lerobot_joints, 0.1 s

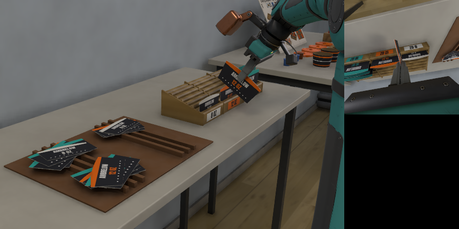R joints 63 -3 105 31 65 -71, 435 -503 127, 53 -2 -85, 3 100 -1, 0. Camera 16 602 430, 48 -81 -34, -86 -51 2
{"j1.pos": 62.8, "j2.pos": -3.3, "j3.pos": 104.7, "j4.pos": 30.7, "j5.pos": 64.6, "j6.pos": -71.3, "grip.pos": 0}

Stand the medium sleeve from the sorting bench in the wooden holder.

{"j1.pos": 58.6, "j2.pos": 1.5, "j3.pos": 96.2, "j4.pos": 18.5, "j5.pos": 71.1, "j6.pos": -84.2, "grip.pos": 0}
